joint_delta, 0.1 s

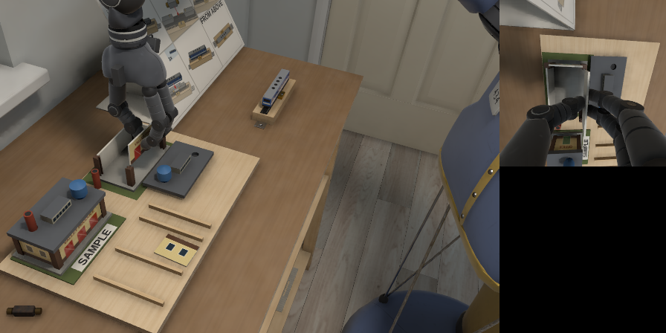R joints 118 22 -114 99 -70 28 6, 761 -31 96, -6 7 -100, -94 33 8, 0, tips 0 -6 176, 15 14 177, -15 14 178. Torso joints 499. Camera 562 670 667, 0 -74 -67, -100 -6 6

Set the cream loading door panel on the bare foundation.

R500502499502503495496500t500516492i500487495m500487495
